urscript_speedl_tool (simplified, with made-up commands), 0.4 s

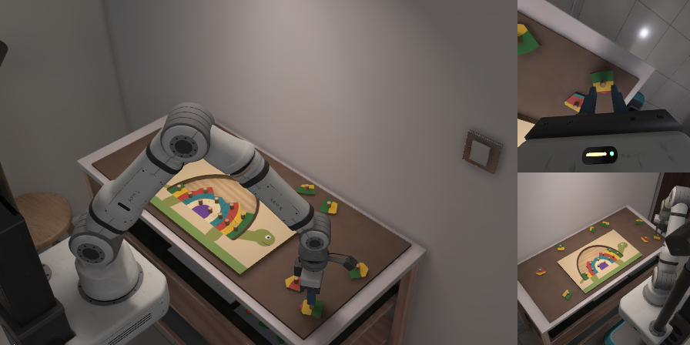R 98 1196 959, 0 100 0, -23 0 -97, 26. Base. Camera 2068, -2 64 77, 100 3 0

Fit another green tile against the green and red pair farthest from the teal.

speedl(in_tool([0.003, -0.004, 0.068, 0.00, 0.00, 0.00]), a=5)
rq_move(194)
set_base([0.000, 0.000, 0.000])
